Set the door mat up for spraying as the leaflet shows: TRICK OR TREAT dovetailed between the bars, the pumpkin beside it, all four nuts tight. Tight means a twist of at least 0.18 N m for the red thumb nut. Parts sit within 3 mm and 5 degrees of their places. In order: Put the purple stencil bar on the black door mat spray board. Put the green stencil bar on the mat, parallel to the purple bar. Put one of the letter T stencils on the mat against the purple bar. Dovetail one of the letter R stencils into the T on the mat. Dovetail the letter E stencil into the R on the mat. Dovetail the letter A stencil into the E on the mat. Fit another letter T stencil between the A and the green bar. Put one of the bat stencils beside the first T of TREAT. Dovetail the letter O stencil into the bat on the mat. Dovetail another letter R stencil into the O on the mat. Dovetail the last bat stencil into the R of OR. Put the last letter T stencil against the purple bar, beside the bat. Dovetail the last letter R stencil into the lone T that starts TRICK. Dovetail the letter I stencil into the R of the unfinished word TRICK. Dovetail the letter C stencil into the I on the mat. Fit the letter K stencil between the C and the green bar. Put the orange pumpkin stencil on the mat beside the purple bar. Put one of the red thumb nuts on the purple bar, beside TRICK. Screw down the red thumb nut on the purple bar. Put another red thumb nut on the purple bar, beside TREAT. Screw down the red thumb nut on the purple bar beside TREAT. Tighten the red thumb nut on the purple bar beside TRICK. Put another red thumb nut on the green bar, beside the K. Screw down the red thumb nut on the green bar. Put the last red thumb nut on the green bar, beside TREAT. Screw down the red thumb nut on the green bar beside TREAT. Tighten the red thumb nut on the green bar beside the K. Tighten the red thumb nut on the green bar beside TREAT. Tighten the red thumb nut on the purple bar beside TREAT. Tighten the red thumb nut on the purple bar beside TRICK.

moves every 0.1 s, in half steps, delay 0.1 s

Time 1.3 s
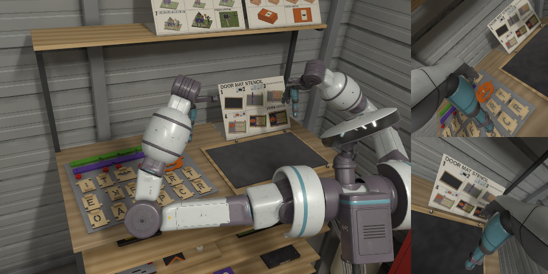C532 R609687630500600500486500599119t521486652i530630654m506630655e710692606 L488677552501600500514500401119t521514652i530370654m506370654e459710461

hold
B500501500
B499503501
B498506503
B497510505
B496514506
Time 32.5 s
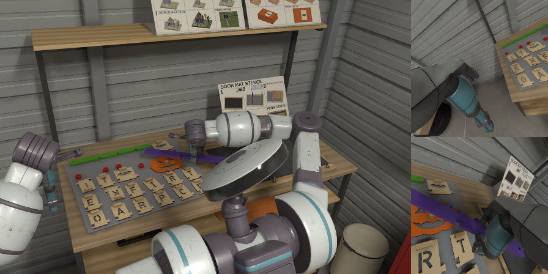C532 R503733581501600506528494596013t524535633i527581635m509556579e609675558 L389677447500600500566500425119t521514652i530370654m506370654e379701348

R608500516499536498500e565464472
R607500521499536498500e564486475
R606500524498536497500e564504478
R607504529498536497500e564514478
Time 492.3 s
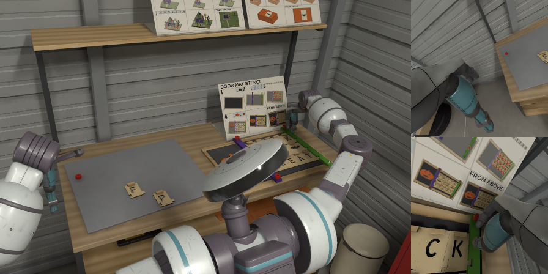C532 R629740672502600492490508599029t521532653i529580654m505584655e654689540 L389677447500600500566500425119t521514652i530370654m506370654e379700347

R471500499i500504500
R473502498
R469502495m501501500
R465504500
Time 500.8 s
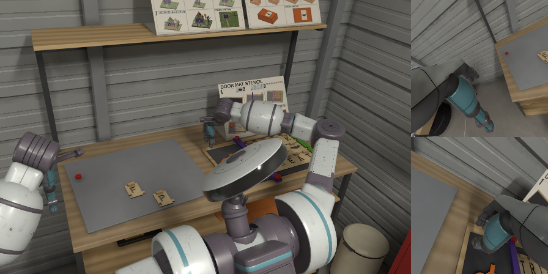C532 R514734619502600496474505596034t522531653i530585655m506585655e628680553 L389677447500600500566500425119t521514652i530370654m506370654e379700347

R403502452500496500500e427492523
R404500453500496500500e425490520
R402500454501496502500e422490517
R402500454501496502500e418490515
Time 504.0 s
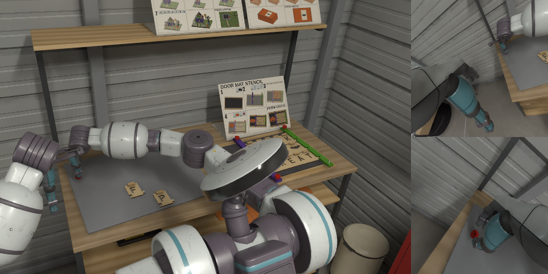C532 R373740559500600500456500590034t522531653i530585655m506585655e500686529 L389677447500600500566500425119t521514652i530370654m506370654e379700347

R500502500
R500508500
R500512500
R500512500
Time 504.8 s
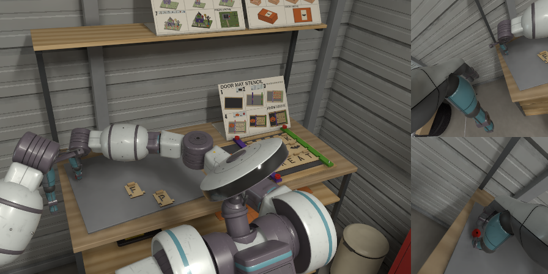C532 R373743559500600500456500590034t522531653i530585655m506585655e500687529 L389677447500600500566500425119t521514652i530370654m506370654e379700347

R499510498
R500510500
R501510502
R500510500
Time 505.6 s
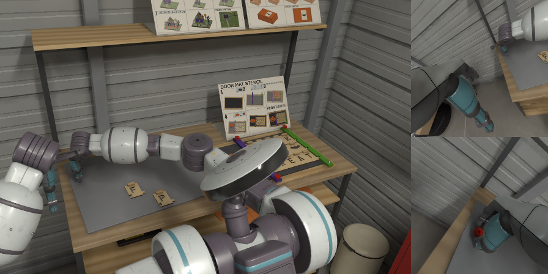C532 R372746560500600500456500590034t522531653i530585655m506585655e500690529 L389677447500600500566500425119t521514652i530370654m506370654e379700347

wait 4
Rm500498499
Rt500504500i500496500m500495499
Rt500507500i500493500m500492500
Rt500510500i500489500m500490500
Rt500509500i500495500m500496500
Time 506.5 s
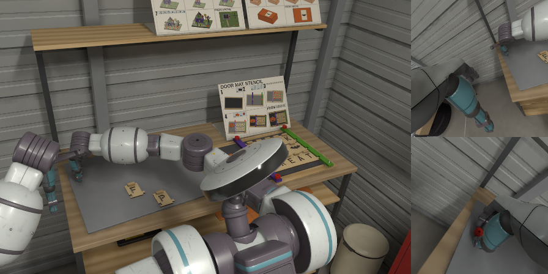C532 R372746560500600500456500590027t522534653i530582655m506580654e500690529 L389677447500600500566500425119t521514652i530370654m506370654e379700347

Rt500499500m500496500
Rt500505498i500495498m500499499
Rt502514495i499489496m500495498
R500500500t503524492i499484495m500494497
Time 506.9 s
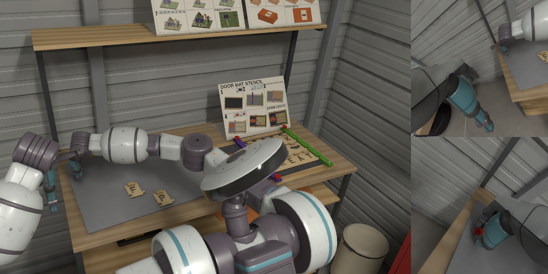C532 R372746560500600500456500590019t521537653i530578655m506575654e500690529 L389677447500600500566500425119t521514652i530370654m506370654e379700347

R502486499i499485495
R502470499t503522493i500484495m501494498
R511448503i500483494m501494498
R525432503
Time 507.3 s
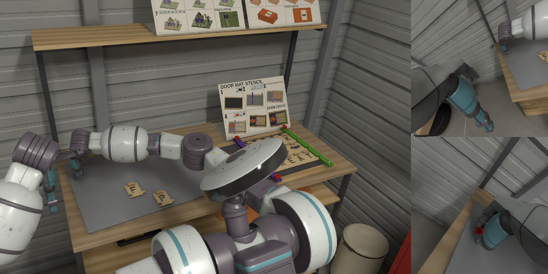C532 R373744560500600500456500590014t521541652i530577654m505573653e500688529 L389677447500600500566500425119t521514652i530370654m506370654e379700347

R553442510500498500500e554458542
R580468512500496500500
R602486517500496500500
R609498518499496498500
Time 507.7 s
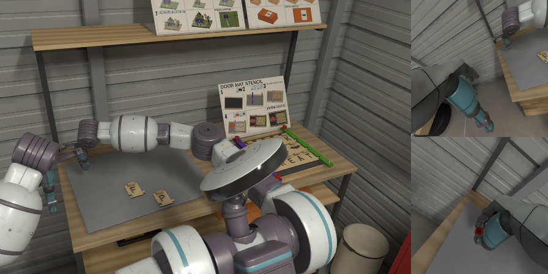C532 R383732561500600501455499589013t520541652i531576654m506573654e511681538 L389677447500600500566500425119t521514652i530370654m506370654e379700347

R612500518498496497500e610496562
R610502515496494498500e608494554
R610500515t506521493e608494546
R611500517499496498500e611496540
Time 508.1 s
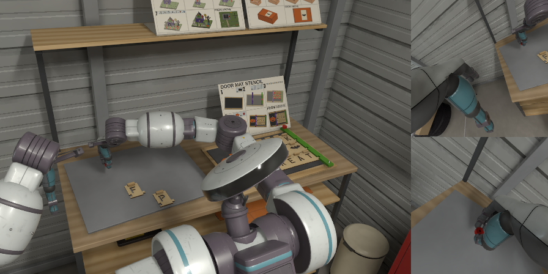C532 R407732564500600501452499587013t520541652i531576654m506573654e535680552 L389677447500600500566500425119t521514652i530370654m506370654e379700347

R612500518499496498500e612500534
R612502518499496498500e611502528
R611502517496496498500e610504522
R609500518496494498500e608502516
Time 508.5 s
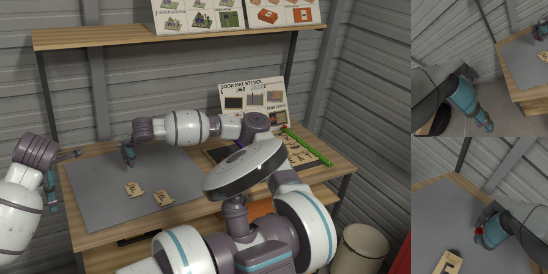C532 R431732568499600502449498586013t521541652i531577654m506572653e560680559 L389677447500600500566500425119t521514652i530370654m506370654e379700347

R611502517499494498500e614500510
R611502517499496498500
R611498517499496498500
R611502517499496498500t505520493i498483494m500498499e615506493
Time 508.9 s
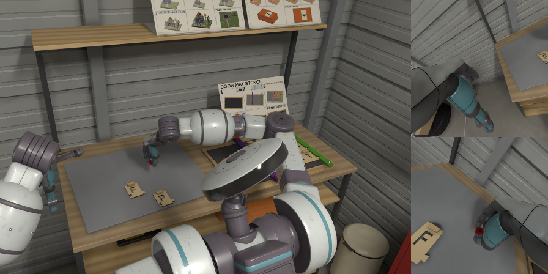C532 R455732571499600501446499584012t521541652i531577654m506571653e585680562 L389677447500600500566500425119t521514652i530370654m506370654e379700347

R611502517499496498500e614506487
R611500517497496499500e617508480
R611502517497496499500e615508474
R609500518499496498500
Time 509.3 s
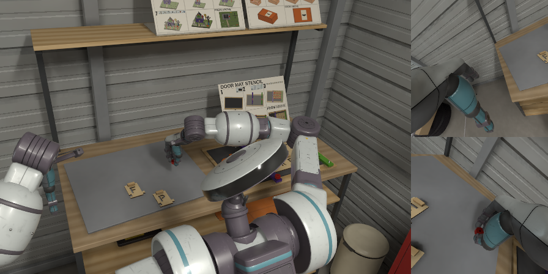C532 R479732574499600501443499582012t521541652i530577654m506572653e610682559 L389677447500600500566500425119t521514652i530370654m506370654e379700347

R611502517499494498500
R611500517e611514456
R611500517499496498500e604510451
R608498516499496498500e599512447
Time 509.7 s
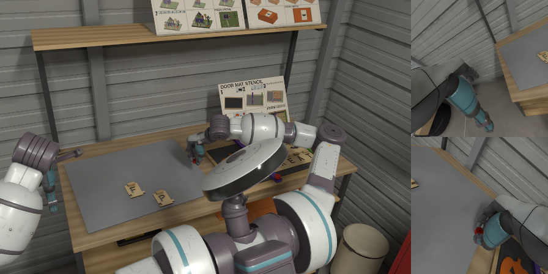C532 R503732578499600501440499580013t522541652i530577655m506572653e634685551 L389677447500600500566500425119t521514652i530370654m506370654e379700347

R608502516499496498500e596512442
R609500518499496498500e592510436
R609500518497496499500e594514431
R610500515498496501500e584516427
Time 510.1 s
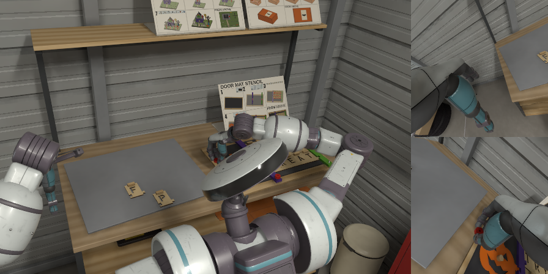C532 R527732581500600501438499578013t522541652i530577655m506572653e656688538 L389677447500600500566500425119t521514652i530370654m506370654e379700347

R610500515500496500500e581514425
R608500516499494498500
R609500518
R609500518499496498500
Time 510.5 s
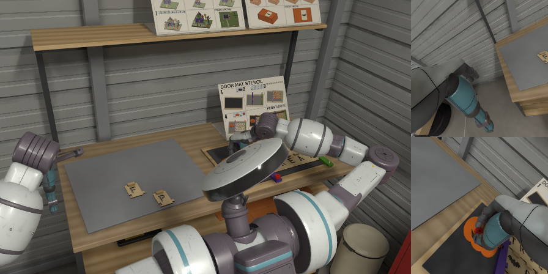C532 R551732584500600501435499576013t522541652i530577655m506572653e674691522 L389677447500600500566500425119t521514652i530370654m506370654e379700347

R609500518500496500500
R611500517500496500500
R610500515500496500500
R608498516499496498500
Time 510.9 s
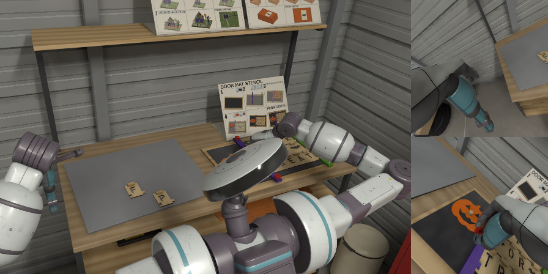C532 R575732588500600501433499574013t522541652i530577655m506572653e686695505 L389677447500600500566500425119t521514652i530370654m506370654e379700347

R608500516497496499500
R609500518500496500500
R609500518500496500500e523514449 Le502498499
R610500515499496498500e518516456
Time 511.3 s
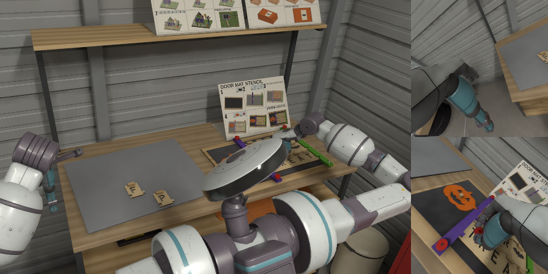C532 R598732591499600501430499571013t522541652i530577655m506572653e693696491 L389677447500600500566500425119t521514652i530370654m506370654e379700347

R609500518499496498500e516512462
R609502518499496498500e512508467
R609500518500496500500e510506470
R610500515500496500500e509506476
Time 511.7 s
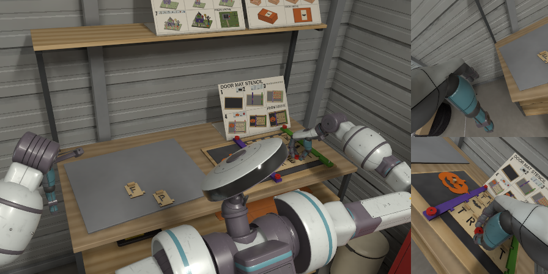C532 R622732595500600501428499569013t522541652i530577655m506572653e697699482 L389677447500600500566500425119t521514652i530370654m506370654e379700347

R610500515499496498500e506506482
R608500516499496498500e504504491
R604502516499496498500e501502495
R597506516499496498500e500502500
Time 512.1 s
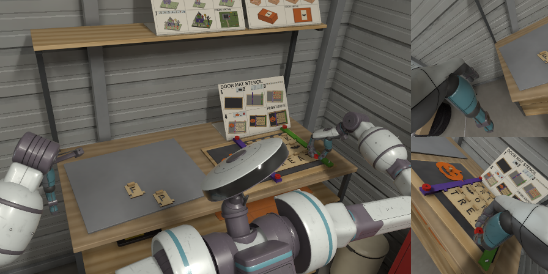C532 R646732598499600501425499567013t522541652i530577655m506572653e698701478 L389677447500600500566500425119t521514652i530370654m506370654e379700347

R566516511
R532526506
R508522502
R500510500502500499500
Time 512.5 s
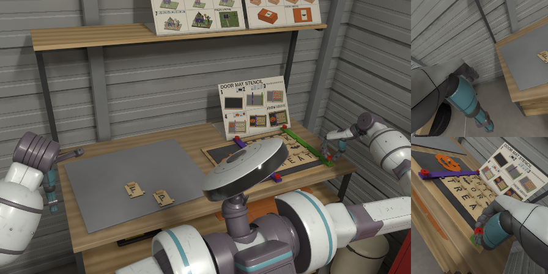C532 R662736600499600500424499565013t522541652i530577655m506572653e698701477 L389677447500600500566500425119t521514652i530370654m506370654e379700347

hold
hold
R504500507500498500500i499481493
R508502514499496498500
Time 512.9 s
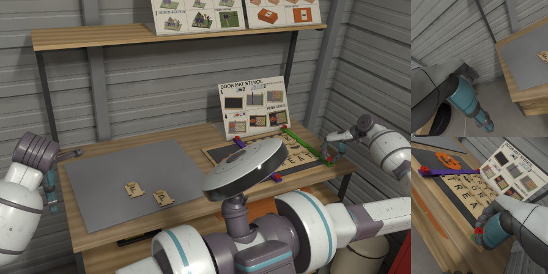C532 R661737600500600501424499565013t522541652i530577655m506572653e698701477 L389677447500600500566500425119t521514652i530370654m506370654e379700347

R508504516
R506502513500498500500
R504500507
R501500502
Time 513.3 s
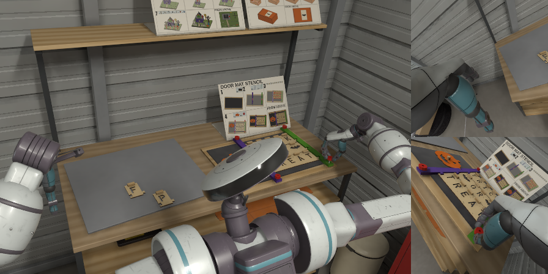C532 R663737603500600500423500563013t522541652i531577654m506572653e697700480 L389677447500600500566500425119t521514652i530370654m506370654e379700347

hold
R500500500
hold
R500502500
hold
R500504500
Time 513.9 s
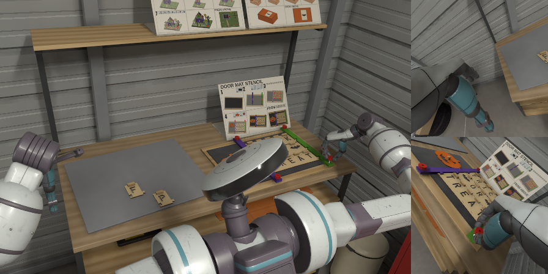C532 R663737603500600501423500563013t522541652i531577654m506572653e697700480 L389677447500600500566500425119t521514652i530370654m506370654e379700347

R500506500
R500508500
R500510500
R500510500
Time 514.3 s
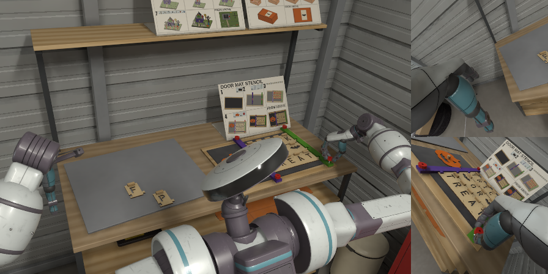C532 R663739603500600501423500563013t522541652i531577654m506572653e697700480 L389677447500600500566500425119t521514652i530370654m506370654e379700347

R500510500
R500512500
R500512500
R500500500m501498500
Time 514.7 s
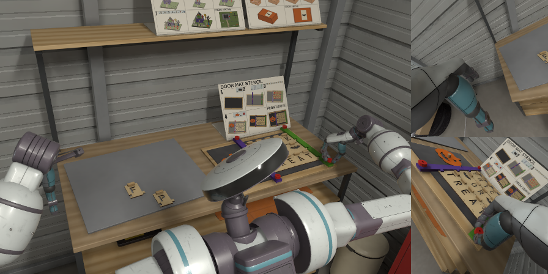C532 R663741603500600501423500563013t522540652i531576654m506572653e697700480 L389677447500600500566500425119t521514652i530370654m506370654e379700347

hold
hold
hold
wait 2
R498500501500514500500
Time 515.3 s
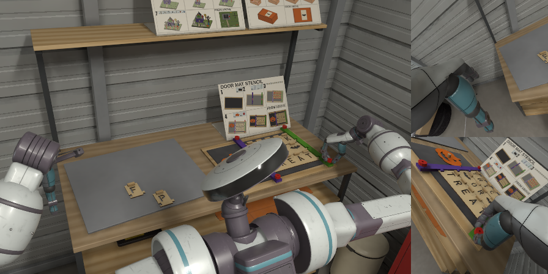C532 R663741603500600501423499563013t522540652i531576654m506572654e698700480 L389677447500600500566500425119t521514652i530370654m506370654e379700347

R498500501500528500500
R500500500500534500500
R500500500500534500500
R498500501500534500500
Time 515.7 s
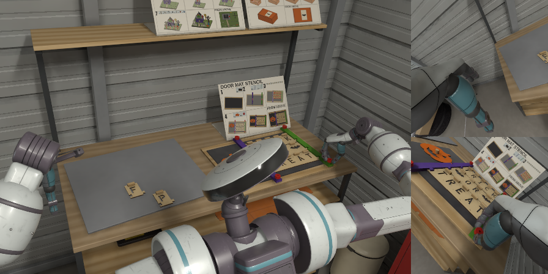C532 R663741603500600501434499575013t522540652i531576654m506572654e699700476 L389677447500600500566500425119t521514652i530370654m506370654e379700347

R498500501500536500500
R498500501502536499500e506504482
R498500501502532499500t503515496i498487496m500499500
R498500501500520500500t501505499i499496499
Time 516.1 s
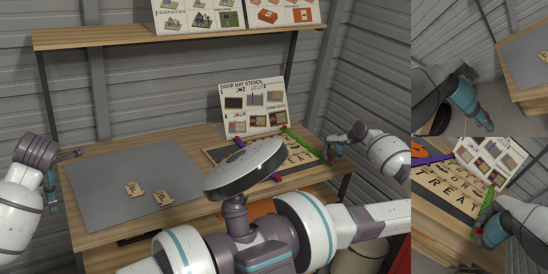C532 R663741603500600500456500590013t522540652i531576654m506572654e700700472 L389677447500600500566500425119t521514652i530370654m506370654e379700347

Rt501500500i500501500m500501500
Rt500500499
R500502500t500500499i500501500m500502500
Ri500501500m500502500
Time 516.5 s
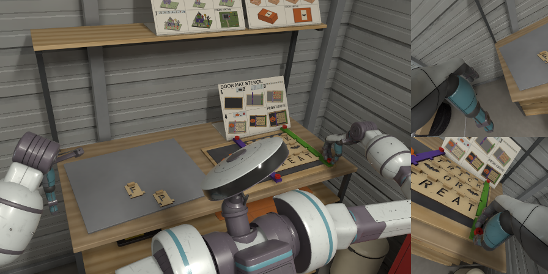C532 R663741603500600501464500593017t522537653i531577654m506573654e700700471 L389677447500600500566500425119t521514652i530370654m506370654e379700347

Rt501498500i500503500m500504500
Rt501495500i500507500m500510500
R500500500t500493501m500512501
Rt499496501i499503500m500507501
Rt499499501
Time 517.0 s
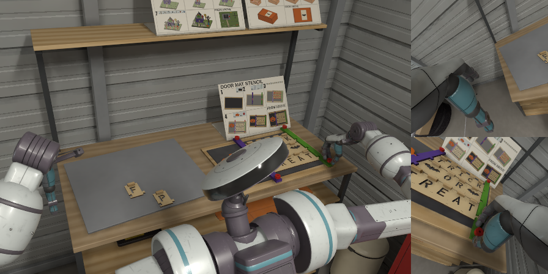C532 R663741603500600500464500593029t522533652i531583654m506582654e700700471 L389677447500600500566500425119t521514652i530370654m506370654e379700347

R496500498491500496500t500501500m500499500
R492498498484500493500
R494498501487500494500
R498498501
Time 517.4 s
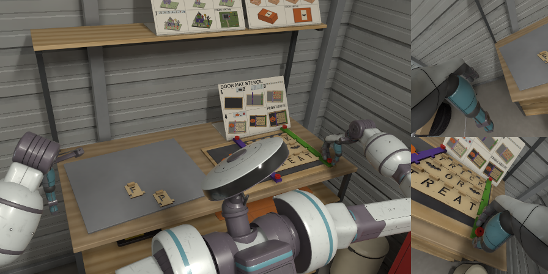C532 R662741602502600495464506593031t521532653i530584654m506584655e699699474 L389677447500600500566500425119t521514652i530370654m506370654e379700347

hold
hold
hold
hold
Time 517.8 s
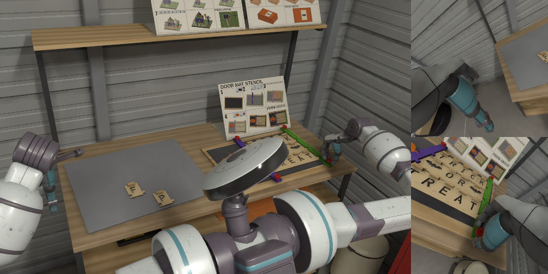C532 R662740602504600492464509593031t522532653i530584654m506584654e699698475 L389677447500600500566500425119t521514652i530370654m506370654e379700347

R513500502
R526500500
R532500499501498502500
R533500496
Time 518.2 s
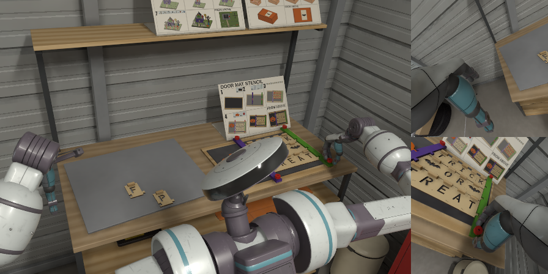C532 R665740603504600492464509593032t522532653i530585655m506584654e699698475 L389677447500600500566500425119t521514652i530370654m506370654e379700347

R530500488i500497500
R524500478i500495499
R513500468i500494499
R503502463i500492499
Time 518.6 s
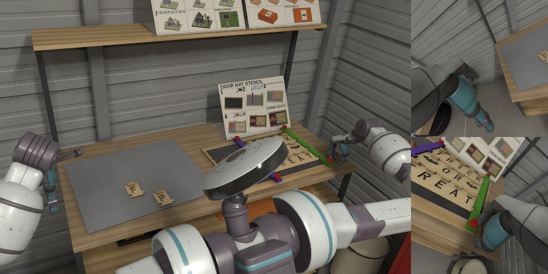C532 R671740601503600493464508593034t522532653i530589655m506584654e700698472 L389677447500600500566500425119t521514652i530370654m506370654e379700347

R488500465i501491499
R476500472i501496499e504508479
R471500483i501500500
R471502492i500503500
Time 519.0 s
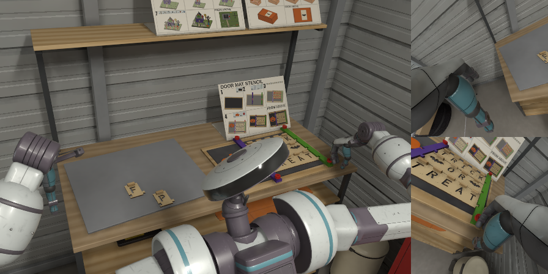C532 R670740594503600493464507593029t522532653i530580654m506584654e701699465 L389677447500600500566500425119t521514652i530370654m506370654e379700347

R473502493i500505501
R469504488i500505501
R461504491i500504501
R457506498i500501500m501506502
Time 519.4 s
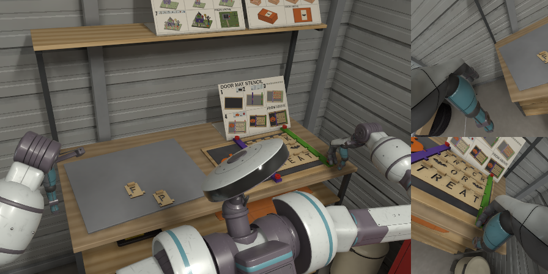C532 R666740592503600494465507594028t522532653i530583654m504579653e702699463 L390677447500600500566500425119t521514652i530370654m506370654e379700347

R463508516m501508503
R474510527m501510503
R488508533m501511504
R499506533
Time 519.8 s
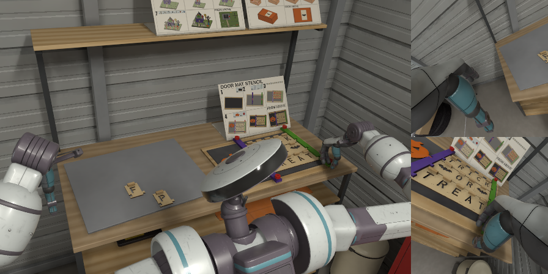C532 R657740594503600493464507593029t522532653i530584654m507579653e701698467 L389677446500600500566500425119t521514652i530370654m506370654e379700347

R510502529m500506502e493502527
R522500524e495504519
R524498516m499497499e497502511
R525500510e499500503
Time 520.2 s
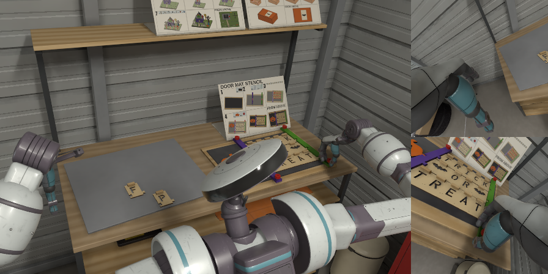C532 R660741600503600492464508593034t522532653i530584654m507590656e699698473 L389677447500600500566500425119t521514652i530370654m506370654e379700347

R527502509m499495498e500502500
R525500510
R529500508
R532500502m500499500
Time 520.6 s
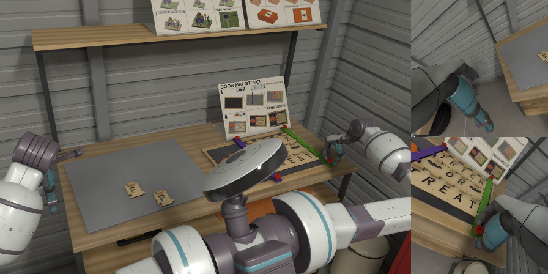C532 R665740602503600493463508593033t522532653i530586655m506585654e699698474 L389677447500600500566500425119t521514652i530370654m506370654e379700347

R531500490i499496500
R526500477
R515500467i500493499
R503500463
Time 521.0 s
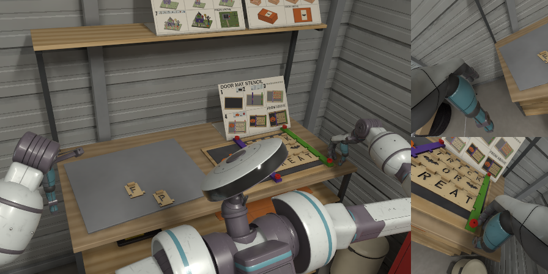C532 R671740601503600493464508593034t522532653i529589656m506584654e700698472 L389677447500600500566500425119t521514652i530370654m506370654e379700347

R488500465i501491498e506508475
R478500471i501496499
R473502483
R473504491i500502501
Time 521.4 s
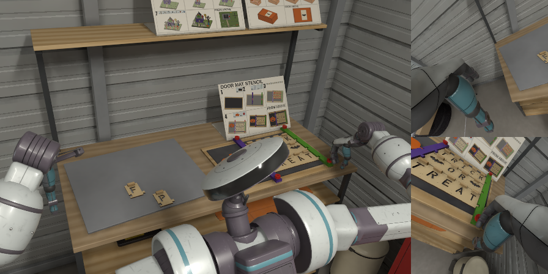C532 R670740594503600493464507593029t522532653i530580654m506584654e701699465 L389677447500600500566500425119t521514652i530370654m506370654e379699347

R471502492i500505501
R468502489i500505501
R460502492i500504500
R457506498i500501500m501506502
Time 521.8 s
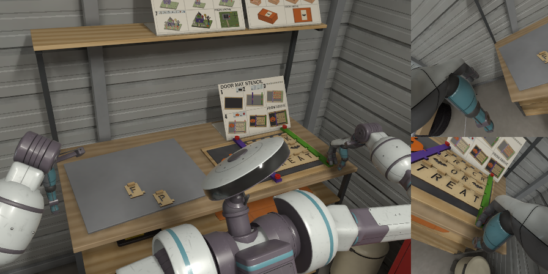C532 R666740592503600494465507594028t522532653i530583654m504579653e702699464 L390677447500600500566500425119t521514652i530370654m506370654e379700347

R463508513m501509503
R473508526m501510503
R488508533m501511504e493504535
R500504535m500509503
